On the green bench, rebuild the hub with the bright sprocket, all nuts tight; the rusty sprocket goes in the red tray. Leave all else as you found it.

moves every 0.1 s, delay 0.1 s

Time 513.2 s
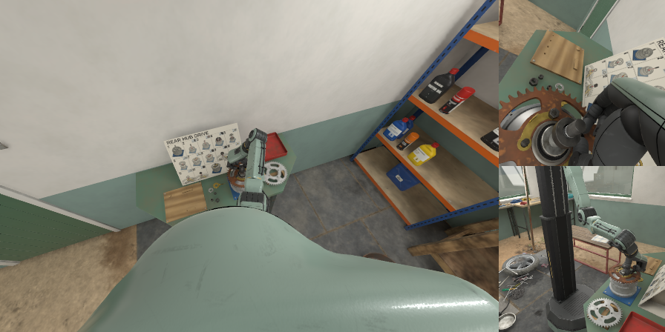C558 R488712380508600502401509486000t522541629i524568630m508552588r486549578e505645303 E486558

R499500499499458500500t501507497m500500496r500500496
R499500498499458500500t500507497i501494497m500500496r500500497
R499500498500458500500t500508496i501493496m500500496r500500497
R499500498500458500500t500509496i501492496m500500496r500501497
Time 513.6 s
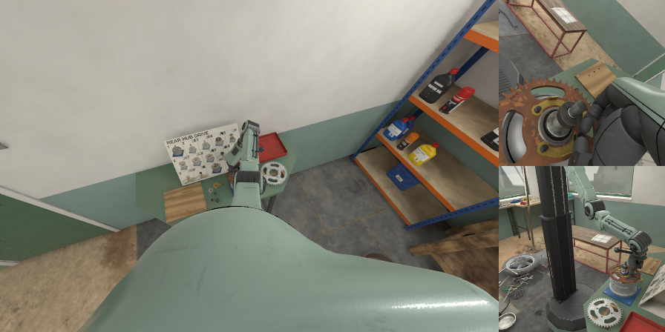C558 R487712379505600507430509429000t523541629i524569630m508552583r486549573e501632318 E486558

R499500498500468500500
R499500499499485499500t501510496i502491496m500500496r500501497
hold
R500500500500500500500m500501497r500501497
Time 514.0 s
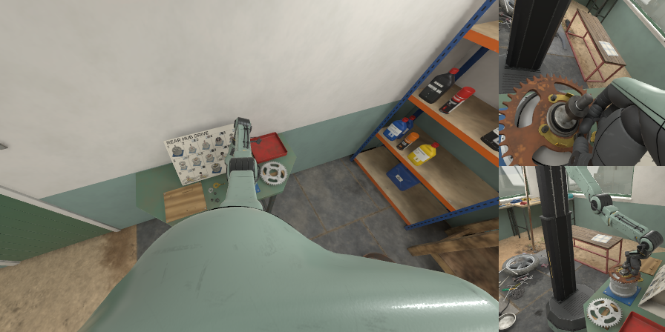C558 R487712379504600507454508412000t523541629i525568631m508552578r486550570e498626323 E486558

R500500500
hold
Rt500505498i500496498
R500498500t500500499i500499500m500499501r500500501
R499497501500510500500t500499500i500501500
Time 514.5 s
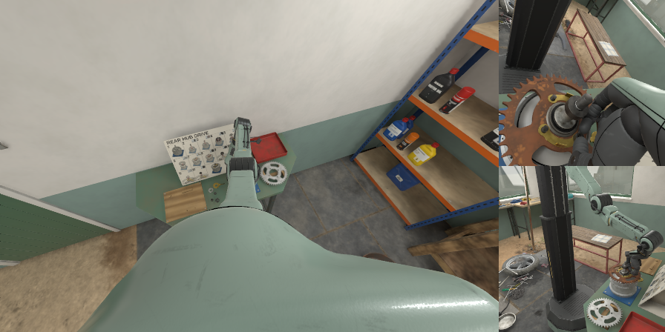C558 R487712379503600508454508412000t523541629i525568631m508553577r486551568e498627322 E486558

R499497501500527499500
R501499501500538499500t500498500i500502500
R502500502501542500500t500497500i499505500m500500504r500499504
R502500502501543501500t500498500m500500507r500499506
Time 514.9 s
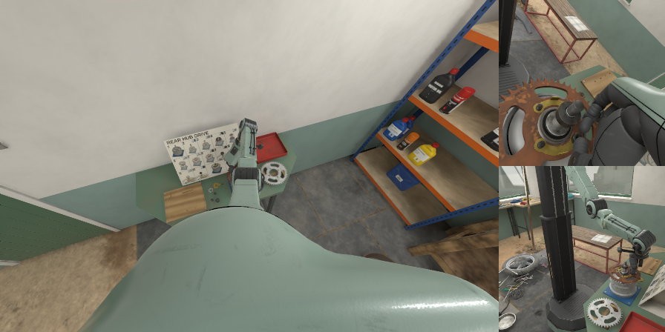C558 R487711380508600505417509446003t523539629i525571631m508552578r486550570e503636314 E486558

R501502501500544501500t500500499m500500507r500499507
R501504501500544501500m499500507r500499506
R501504501501538500500t500501500m499500505r500499504
R501502500501521500500r500499503
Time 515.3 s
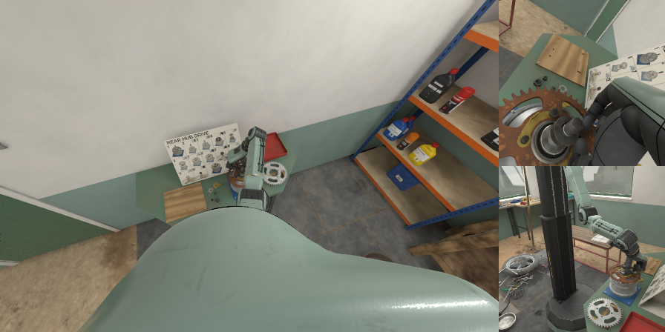C558 R488712380509600499401509506005t523539628i524574631m508552588r486549578e506648299 E486558

Rm500501502
R500500501r500500501
R500500501500500500500
hold
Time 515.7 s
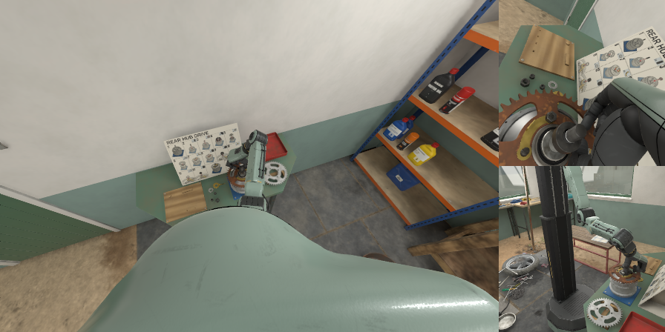C558 R488712380508600499401508511005t523539629i524574631m508553589r486548580e506649297 E486558

Rt499502500i500497500
R500500500500499500500t499505500i500494500
hold
R499500500500498500500t500499499i501494499
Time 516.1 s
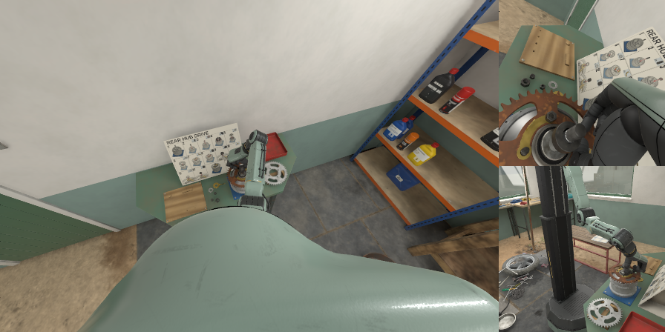C558 R488712380508600499401509511000t522542630i524569631m508553589r486548580e506649297 E486558

R499500500500496500500t500500499i500499499
R499500500500492500500t501504498i501496498m500500499r500500499
R499500499500484500500t501508497i501494497m500500496r500500496
R499500499500471500500t502510496i502492496
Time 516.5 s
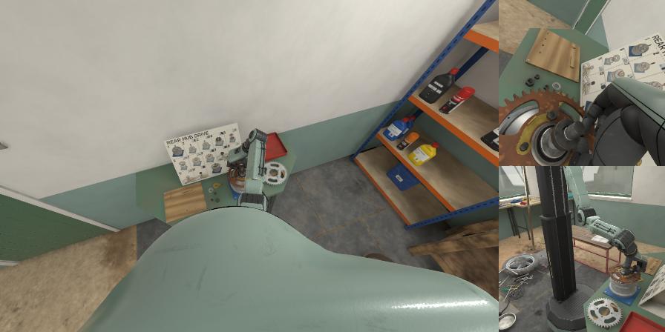C558 R488712380508600501400508496000t522541629i525568631m508553588r486548578e506646301 E486558

R499500499500462500500m500500496r500500496
R499500498500459500500t501511495i501491495m500500496r500500497
R499500498500458500500i501491495m500500496r500500497
R499500498500458500500m500500496r500501497
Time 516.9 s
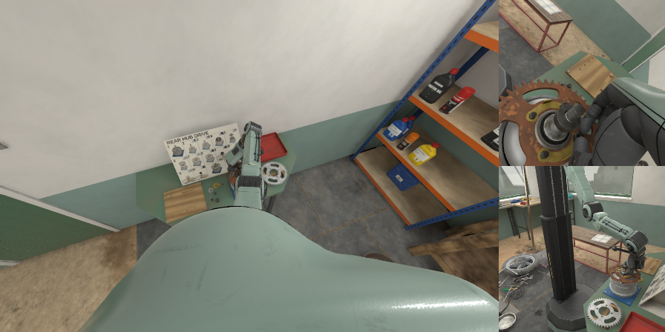C558 R487712380506600506421508440000t522541629i524568631m508553582r486548574e503635315 E486558

R500500498500458499500t501510495m500500496r500501497
R500500499500470499500
R500500500499487500500m500500497r500501497
R500500500
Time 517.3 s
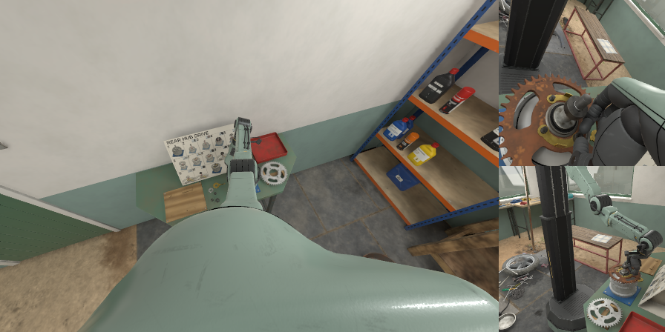C558 R487712379503600508454508412000t522541629i525568631m508553578r486550570e498626323 E486558

Rm500501498r500501498
Rr500501498
R500499500t501505498i501496498r500501500
R500498500t500499500i500499500m500499501r500499501
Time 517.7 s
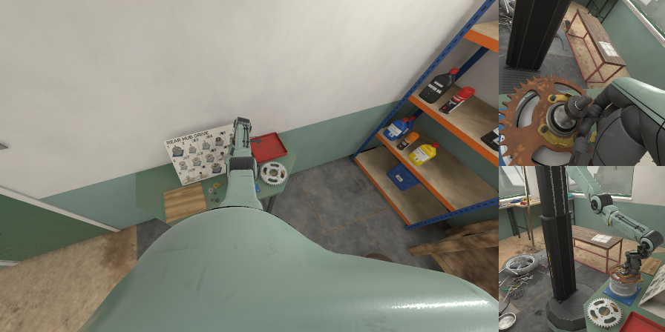C558 R487712379503600507454508412001t522541629i525568631m508554576r486551568e498626323 E486558

R500497500500511500500i500501500
R500497501501528500500
R501499501500539500500t500498500i500502500
R501500501500543500500t500497500i499505500m500500504r500499504
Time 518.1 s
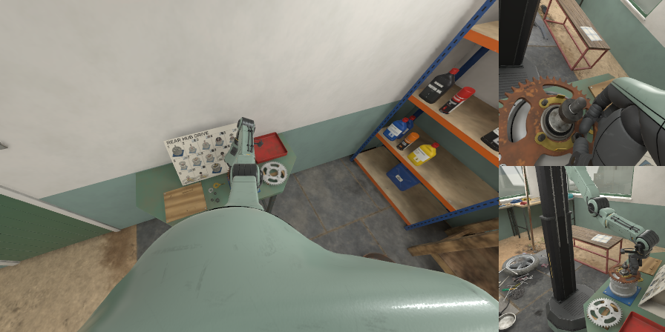C558 R487711379506600506426509434002t522540629i525569631m508553577r486550569e502633316 E486558

R501501502500544500500t500498500m500500507r500499507
R501502502500544500500t500500499m500499508r500499507
R501503501501544500500m500500507r500500506
R501503500501537501500m500500503
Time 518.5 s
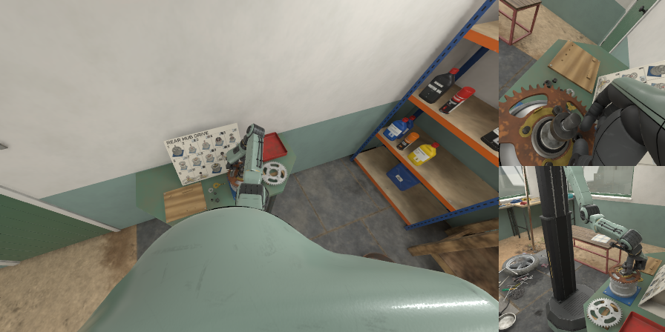C558 R488711380509600500401509494005t522539629i524574631m508552586r486548577e506646301 E486558

R501502500501520501500i500500499m500500503r500500502
Rm500500502r500500501
Rr500500501
Rm500501501
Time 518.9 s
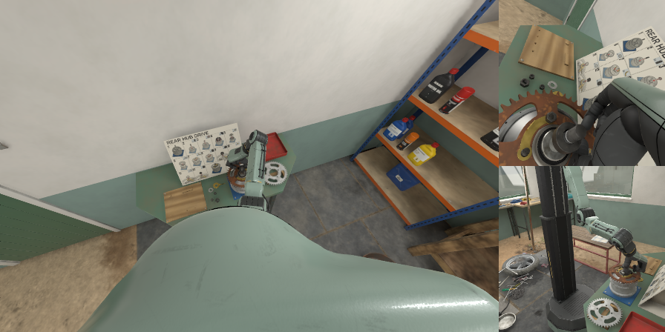C558 R488712380508600499401508512005t522539628i524574630m508552589r486548579e506649297 E486558

Rt500502500i500497500
R500500499500499500500t500504500i500495500
R500500499500498500500i501495500
R499500500500498500500t500499500i500495500
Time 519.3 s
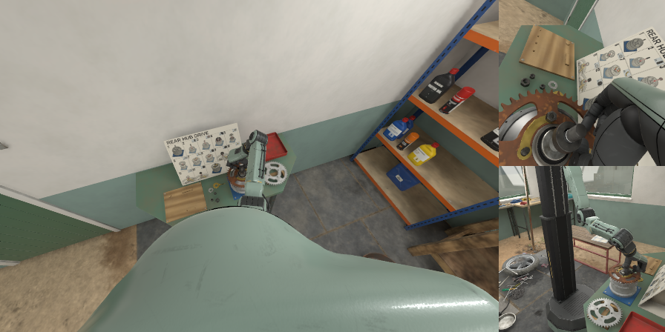C558 R488712380508600499401508510001t522541629i524570631m508553589r486549580e506649297 E486558

R499500501500496500500i500495500
R499500500500491500500t500502499i500498499
R500500499500483500500t501506498i501496497m500500497r500500497
R500500499500470500500t501509496i501494495m500500496r500500496
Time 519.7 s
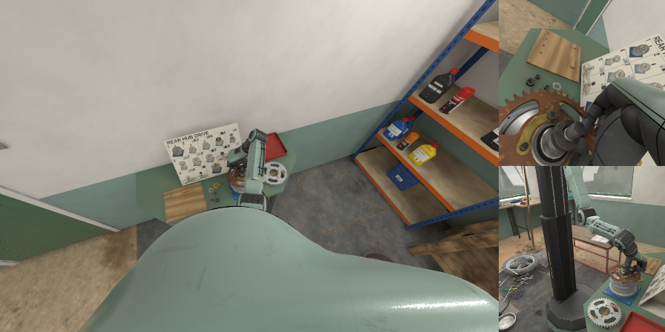C558 R488712380508600501400508495001t522540629i524568631m508553589r486549579e506646301 E486558

R499500499500460500500t501509496
R498500499500457500500t501510496i502491496m500500496r500500497
R499500498499457500500m500500496r500500497
R499500498500458499500m500500496r500500497
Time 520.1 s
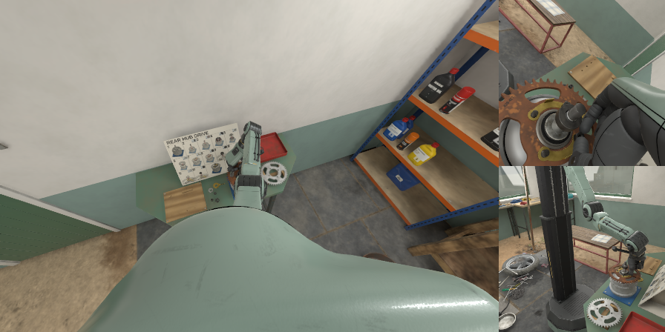C558 R487712380506600506423508437000t522541629i525568631m508553583r486549574e502634316 E486558

R499500498500459499500m500500496r500501497
R500500499499473500500m500500496r500501497
R500500500499490500500
R500500500m500501497r500501497
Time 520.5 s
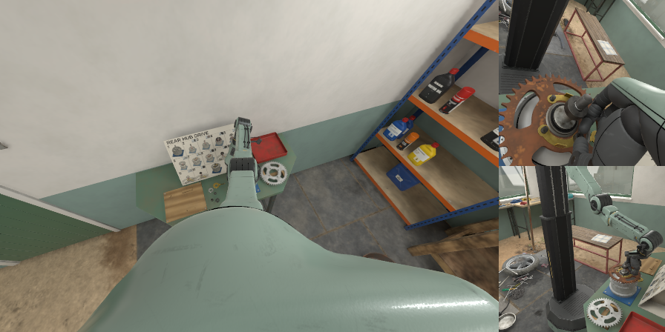C558 R487712379503600507454508412000t523541629i525568631m508553578r486550571e498626323 E486558

hold
Rt501508496i501493496
R500499500t500503498i500497498m500500501r500500501
R500498500500501500500t500499500i500501500m500499501r500499502
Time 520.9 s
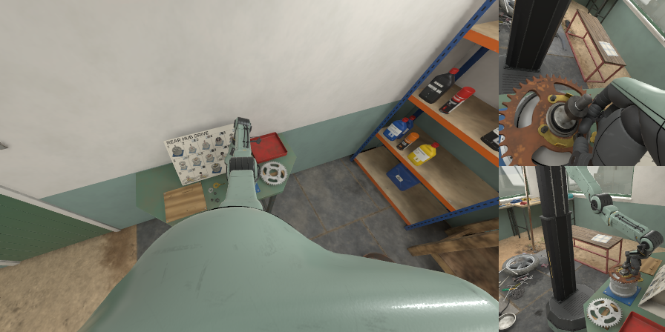C558 R487712379504600507454508412001t522541629i525568631m508554577r486550569e498626323 E486558

R500497501500514500500m500499501
R500497502500531500500i500501500
R501499501500541500500t500498500i500501500
R501500501501543500500t500497500i499505500m500500504r500500503
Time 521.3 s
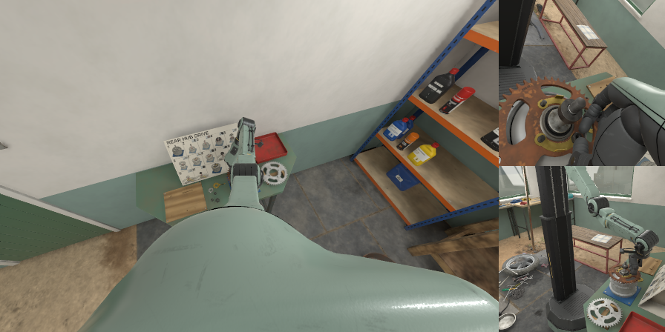C558 R487711380507600505423508436002t522540629i525569631m508553578r486549570e502633316 E486558

R501501501501544500500t500498500m500500507r500499506
R501502501500544500500t500500499m500500507r500499507
R501504501500544501500t500501500m500500507r500499505
R501504501501534501500t500501500r500500503
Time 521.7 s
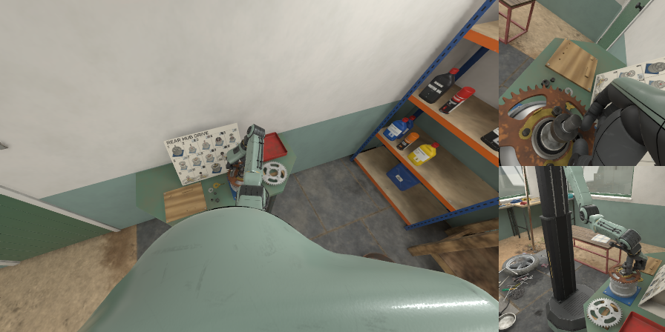C558 R488712380509600500400509498006t522539629i524574631m508553586r486548578e506646301 E486558

R501502500501516500500m500500503r500500502
hold
Rm500500501
hold
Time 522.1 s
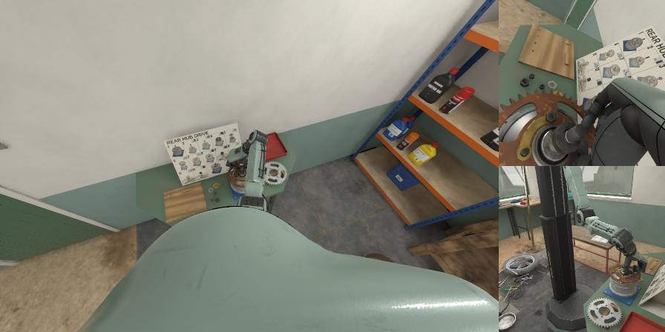C558 R488712380509600499401509512005t523539629i524574631m508552589r486548579e506649297 E486558

Rt500503500i500496500
R500499499500499500500t500505500i501494500
R500499499500498500500
R499500500500498500500t500499499i500494499
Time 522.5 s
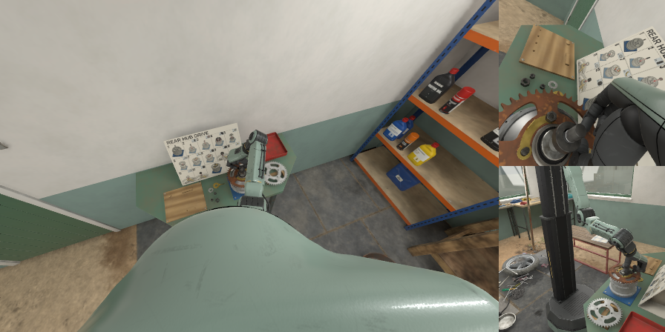C558 R488712380509600500401509510000t522541630i525569631m508552589r486548580e506649297 E486558

R499500500500495500500t500500499i500498499
R499500500500490500500t500504497i500496497m500500499r500500499
R500500500500480500500t501508496i501494496m500500496r500500496
R499500499500467500500t501510495i501492495
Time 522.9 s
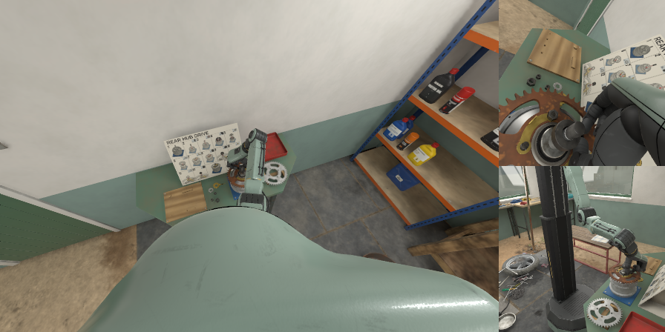C558 R488712380509600501401509493001t522541629i524568631m508553588r486548578e506646302 E486558

R499500499500459500500i502492496m500500496r500500496
R499500498499457500500t501510496m500500496r500500497
R499500498499458500500m500500496r500500497
R499500498500458499500m500500496r500501497
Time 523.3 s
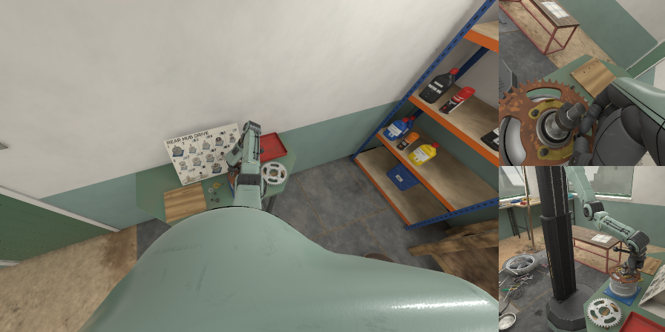C558 R487712379506600506425508435000t523541629i525568631m508553582r486548573e502633316 E486558

R500500498500461500500m500500496r500501497
R500500499499476500500
Ri501491495m500500497r500501497
hold
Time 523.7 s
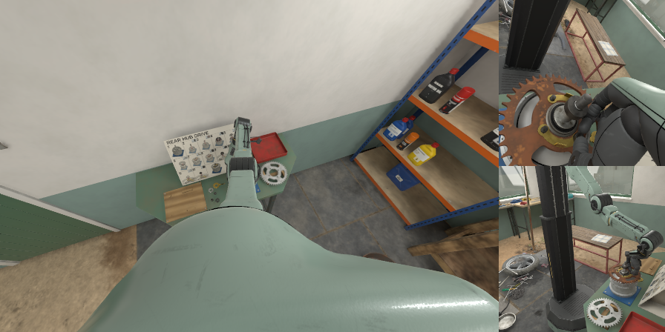C558 R487712379503600507454508412000t523541629i525568631m508553578r486550570e498626323 E486558

Rm500501498r500501498
Rt501507497i501493497r500501499
R500499500t500502499i500498499m500500501r500500501
R500498500501503500500t500499500i500501500
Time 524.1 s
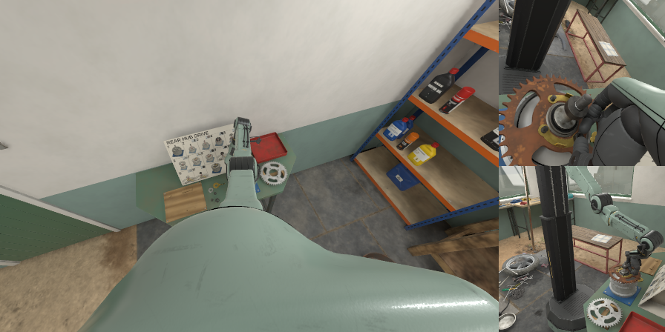C558 R487712379504600507454508412001t522541629i525568631m508553576r486551568e498626323 E486558

R500497501501518500500
R500497501500534500500t500498500i500501500
R501499501500541500500t500497500i499505500m500499504r500499503
R501500502500543500500t500498500m500500507r500499506
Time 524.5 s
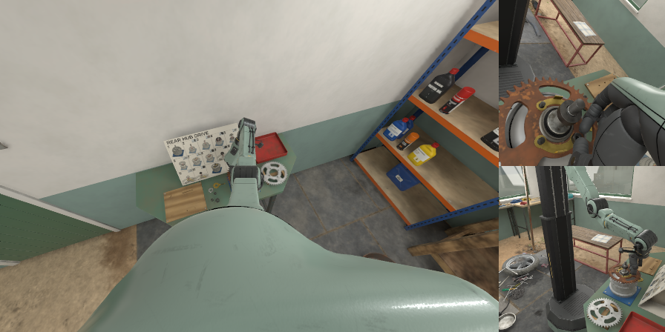C558 R487711380507600506421509439003t522539629i524570631m508553579r486550570e502635315 E486558

R501501502500544501500m500500507r500499507
R501503501500544501500t500501500m500500507r500499506
R501504500500543500500r500499504
R501503500501530500500r500500503
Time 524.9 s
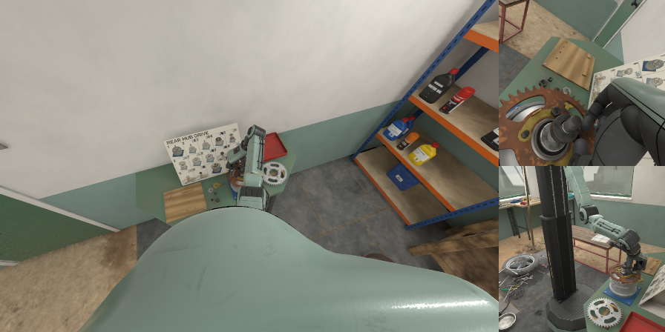C558 R488712380509600499400509500005t522539629i524574631m508552588r487548578e506647300 E486558

R501501500501513501500m500500502
hold
hold
R500501500500499500500i500499500
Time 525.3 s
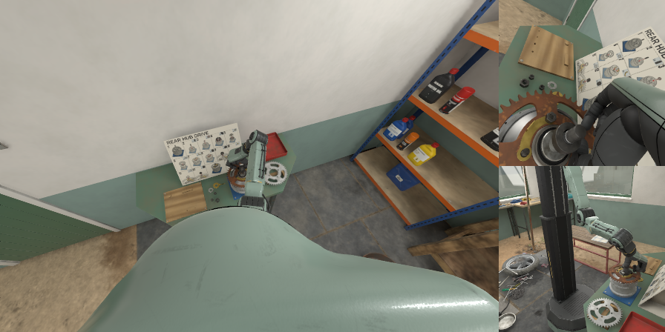C558 R488712380508600499401508512005t522539629i524574631m508552589r487549580e506649297 E486558

R500500500500498500500t500504500i501495500
Rt500505500i501494500
R499500500500497500500i501494500
R499500500500492500500t500499499i500494500
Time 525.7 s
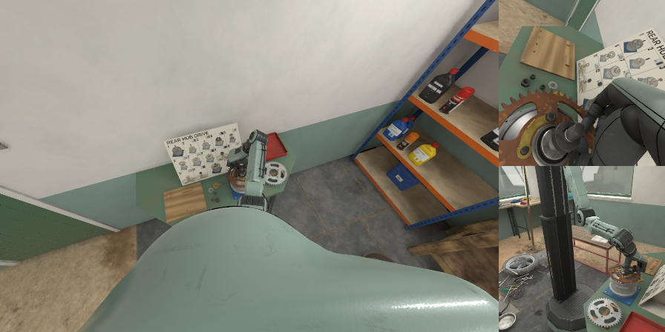C558 R488712380508600499401508509000t522541630i525569632m508552590r487549580e506648298 E486558

R498501499500486499500t500502498i500498498
R499501499500473499500t501506496i501495496m500500497r500500497
R499500499500462500500t501510495i501493495m500499496r500500496
R499500499500458500500
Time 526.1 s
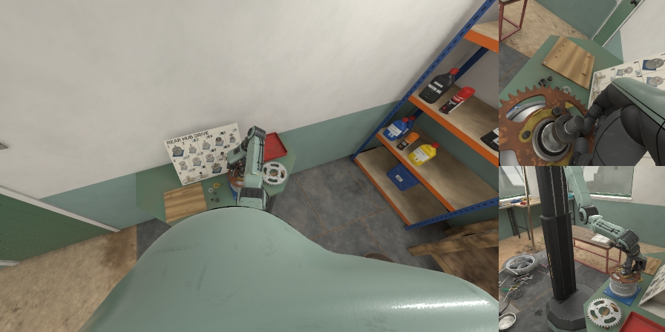C558 R488712380508600503405509470000t522541629i524568631m508552587r487549577e505642307 E486558

R499500498500458500500t501510496i502491496m500500496r500500497
R499500498499458500500m500500496r500500497
R499500498499458500500m500500496r500500497
R499500499500467500500m500500496r500501497
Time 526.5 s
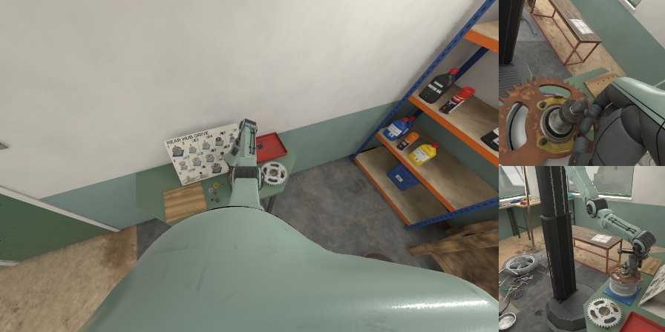C558 R487712379504600507442508419000t523541629i525568631m508551582r487549573e500629321 E486558

R500500499500484499500m500500496r500501497
hold
R500500500t500510495m500501497r500501497
hold
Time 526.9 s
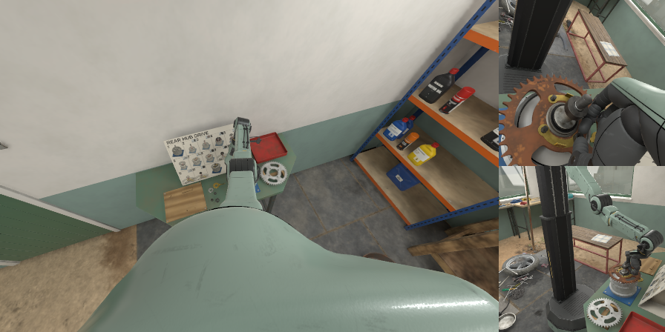C558 R487712379504600508454509411000t523541629i525568631m508552578r486550570e498627322 E486558

R500499500t500505498i500496498m500501500r500500499
R500498500t501500500i500499500m500499502r500499502
R500497501500510500500t500499500i500501500
R500497502500527500500
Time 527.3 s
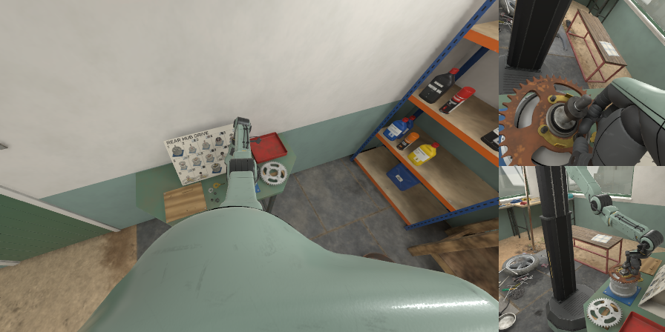C558 R487711379504600507449509414000t523541629i525568632m508552579r487550570e498628321 E486558

R501498501500539500500t500498500i500502500
R501500501500543501500t500498500i500502500
R501501502501543501500t500497500i499505500m500500504r500499504
R501502502501543500500t500499499i499504499m500500507r500499506
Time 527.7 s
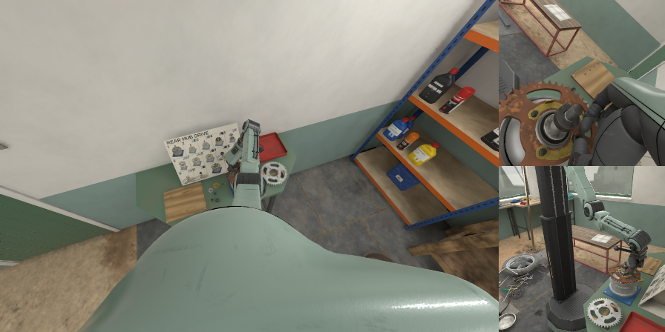C558 R487711380508600503409509460004t523539629i525571631m508551580r487549572e504639310 E486558

R501503501500544500500m500500507r500499506
R501504501500539501500t500501500m499501506r500500505
R501502500501522501500
Rm500501502
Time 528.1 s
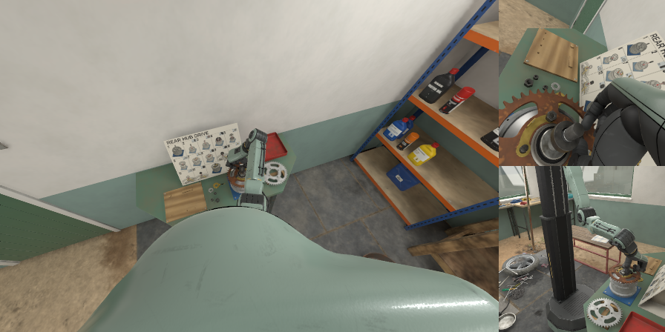C558 R488712380508600499401508511005t523539629i524574631m508552588r487548579e506649297 E486558

Rm500501501
Rm500500501
Rt499502500i500497500m500500501
R500500500500499500500t499505500i500495500
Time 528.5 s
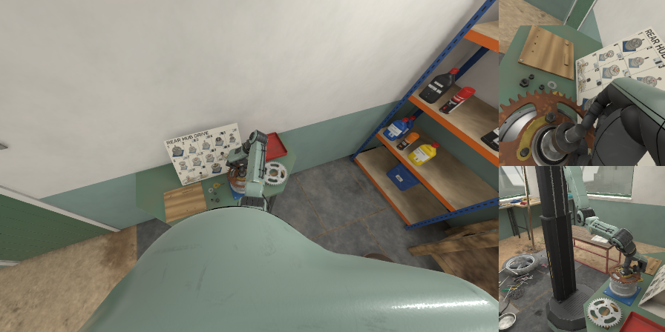C558 R488712380508600499401508512005t523539629i524574631m508552589r487549579e506649296 E486558

R500500500500498500500
Rt500499499i500495500
R499500500500497500500i501495500
R498500500500491499500t500501499i500499499
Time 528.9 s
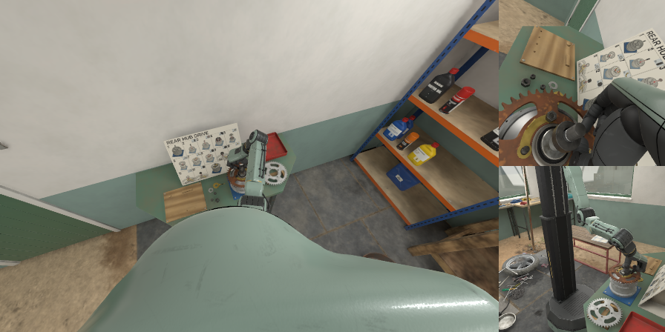C558 R488712380508600500401508508001t522540629i524568631m508552589r487549579e506648297 E486558

R499500499500483499500t501505498i501497497m500500498r500500499
R500500499500471500500t501509497i501495496m500500496r500500496
R499500499500461500500t501510495i501493496
R498500498499458500500t501510496i501492496m500500496r500500496
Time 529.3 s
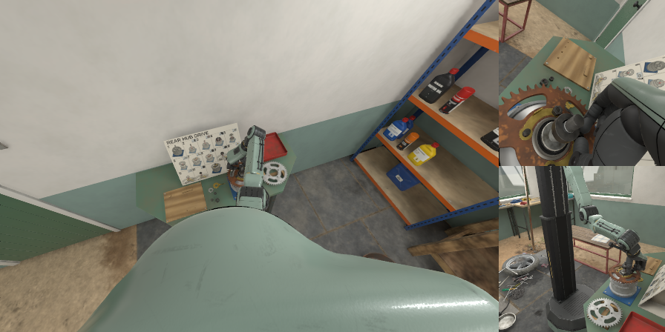C558 R487712380508600504406509467000t522541629i524568630m508552586r487549576e504641308 E486558

R498500498499458500500m500500496r500500497
R499500498500458500500m500500496r500500497
R499500498500458500500m500500496r500501497
R499500498499470499500
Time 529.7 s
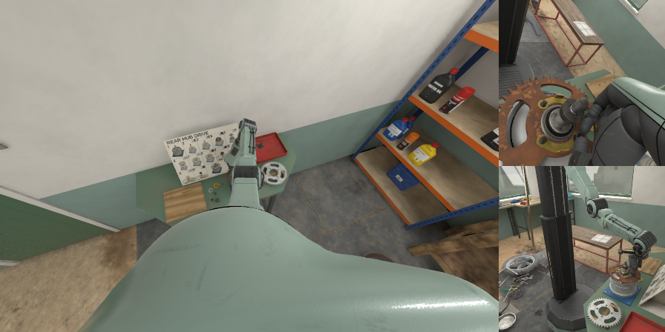C558 R487712379504600508445509417000t523541629i524568630m508552581r487549572e499629321 E486558

R499500499499488499500m500500496r500501497
hold
Rm500501497r500501497
Rt500509495
